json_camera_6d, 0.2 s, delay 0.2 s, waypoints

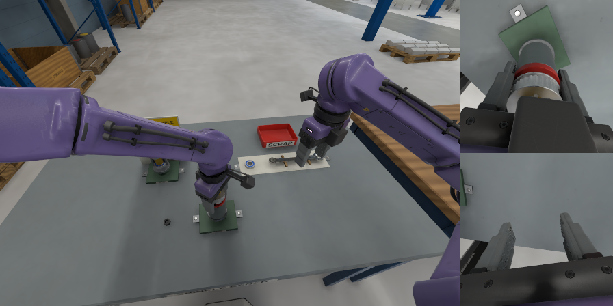R 216 9 493, 0 69 72, 89 -34 32, 62. L -40 136 533, 0 70 71, 51 -61 60, 55. Base. Head -7 46. Camera 587, 0 -69 -72
{"right": {"position": [0.216, 0.009, 0.493], "rotation": [-0.465, -0.637, 0.615, 0.886, -0.335, 0.321], "gripper": 0.062}, "left": {"position": [-0.040, 0.136, 0.533], "rotation": [-0.859, -0.368, 0.357, 0.512, -0.612, 0.602], "gripper": 0.055}, "base": [0.000, 0.000, 0.000], "head": [-0.120, 0.801]}

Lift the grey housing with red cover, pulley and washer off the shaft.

{"right": {"position": [0.216, 0.009, 0.492], "rotation": [-0.459, -0.640, 0.616, 0.889, -0.331, 0.318], "gripper": 0.062}, "left": {"position": [-0.040, 0.104, 0.500], "rotation": [-0.860, -0.367, 0.355, 0.510, -0.618, 0.598], "gripper": 0.045}, "base": [0.000, 0.000, 0.000], "head": [-0.125, 0.796]}
